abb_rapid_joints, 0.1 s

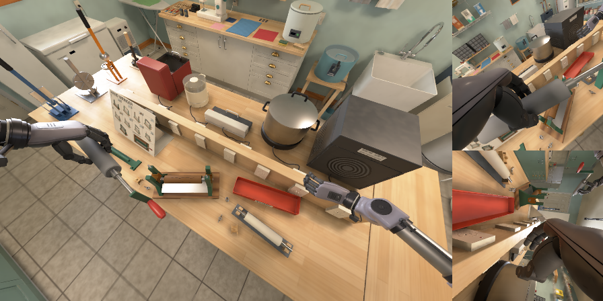R joints -26 73 112 125 -21 -136, 448 -399 240, 82 0 -57, 0 100 0, 46, tips 15 17 124, 23 77 125, 5 77 125, -14 78 122, -35 78 109. L joints 26 74 119 100 -84 -2, 441 380 508, -9 -11 -99, -76 64 0, 38, tips 15 -19 125, 23 -72 126, 5 -72 126, -13 -73 122, -33 -71 109. Torso joints 796. Base. Head 0 60. Camera 227 0 902, 50 0 -87, 0 -100 0
T_ROB_R: MoveAbsJ [-26.1,72.6,112.0,124.6,-21.2,-135.7], vmax, fine, tool0;
T_ROB_R: g_MoveTo 45.7;
T_ROB_R: Set_thumb [15.2,16.5,124.4];
T_ROB_R: Set_index [23.2,77.5,125.4];
T_ROB_R: Set_middle [5.0,77.0,125.2];
T_ROB_R: Set_ring [-13.5,77.6,121.7];
T_ROB_R: Set_little [-34.5,77.9,109.3];
T_ROB_L: MoveAbsJ [25.9,73.5,119.5,100.4,-84.0,-1.8], vmax, fine, tool0;
T_ROB_L: g_MoveTo 38.1;
T_ROB_L: Set_thumb [14.8,-19.2,124.6];
T_ROB_L: Set_index [22.7,-72.1,125.8];
T_ROB_L: Set_middle [5.0,-72.5,125.6];
T_ROB_L: Set_ring [-13.1,-72.5,121.5];
T_ROB_L: Set_little [-33.1,-71.0,109.1];
Set_torso [795.7];
Set_base [0.0,0.0,0.0];
Set_head [0.0,60.1];

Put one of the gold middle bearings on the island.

T_ROB_R: MoveAbsJ [-25.9,72.1,112.2,123.3,-21.3,-134.7], vmax, fine, tool0;
T_ROB_R: Set_thumb [15.3,16.7,124.3];
T_ROB_R: Set_index [23.7,77.6,125.4];
T_ROB_R: Set_ring [-13.6,77.1,121.7];
T_ROB_R: Set_little [-34.3,78.1,109.3];
T_ROB_L: MoveAbsJ [26.5,73.2,119.2,100.3,-84.7,-1.8], vmax, fine, tool0;
T_ROB_L: g_MoveTo 23.2;
T_ROB_L: Set_thumb [16.8,-44.1,118.6];
T_ROB_L: Set_index [21.7,-58.7,122.7];
T_ROB_L: Set_middle [5.0,-65.4,123.6];
T_ROB_L: Set_ring [-13.1,-69.6,120.6];
T_ROB_L: Set_little [-34.6,-70.0,109.1];
Set_base [-2.9,30.1,0.0];
